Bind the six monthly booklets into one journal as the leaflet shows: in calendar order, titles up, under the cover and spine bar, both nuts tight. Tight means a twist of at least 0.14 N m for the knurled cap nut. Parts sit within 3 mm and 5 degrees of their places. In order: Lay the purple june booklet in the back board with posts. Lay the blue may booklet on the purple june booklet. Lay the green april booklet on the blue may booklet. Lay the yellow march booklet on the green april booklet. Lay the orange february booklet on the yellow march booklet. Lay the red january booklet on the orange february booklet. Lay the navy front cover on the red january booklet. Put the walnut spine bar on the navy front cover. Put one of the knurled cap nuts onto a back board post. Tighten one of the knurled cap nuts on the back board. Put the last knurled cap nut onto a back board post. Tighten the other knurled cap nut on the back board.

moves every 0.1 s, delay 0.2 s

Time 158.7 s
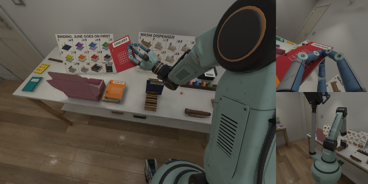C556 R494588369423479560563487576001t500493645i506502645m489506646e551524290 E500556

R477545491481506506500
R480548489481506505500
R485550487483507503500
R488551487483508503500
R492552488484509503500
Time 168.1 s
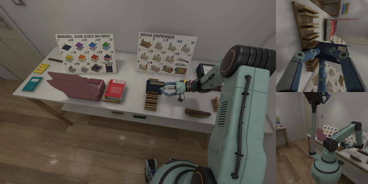C556 R545661361407535514477419554015t500485647i514508647m486508646e586562316 E500556

Rt500505500i495497500m504497500
R500499500t500505500i495497500m500499500
R501498500t500500499i494497499
Rt500505497i493497496m508496496
R500499500t500514492i483491488m520489488
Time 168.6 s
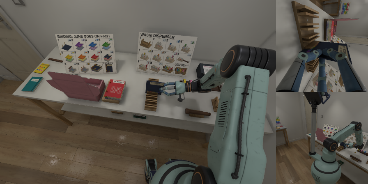C556 R545661361407535514477419554005t500491647i509504648m489506648e586562316 E500556

R500499500t500522486i475486478m528485479
R500498500t500522485i473485476m529484477
R500495500
R500491500t500521486i474485478
R500482500
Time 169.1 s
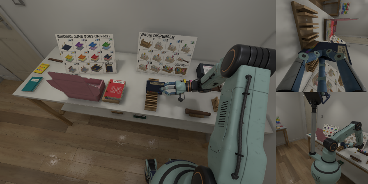C556 R545660361407535514477419554000t500494645i506503646m490505646e585561315 E500556

R500473500
R500467499
R500464499
R500470500
R500478500
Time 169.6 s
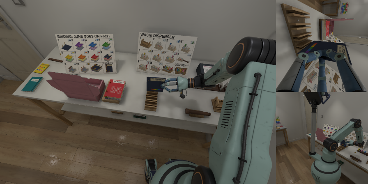C556 R545648361408536514477419554000t500494645i505503646m490505646e584552311 E500556

R500488500
hold
R500500501
hold
R499500500499500501500
